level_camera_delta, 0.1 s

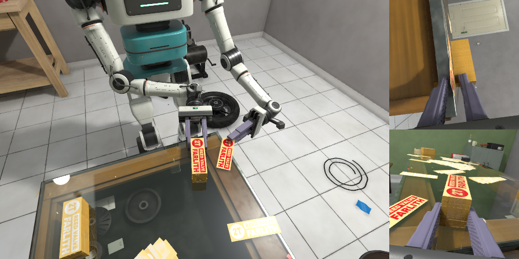R 9 550 427, 5 18 -98, -100 0 -5, 45. L 135 569 472, -76 0 -65, 0 -100 -1, 23. Camera 572, 0 73 68, 100 0 0

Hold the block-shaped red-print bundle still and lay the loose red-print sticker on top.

R500500500500500500497 L495500496500501500500
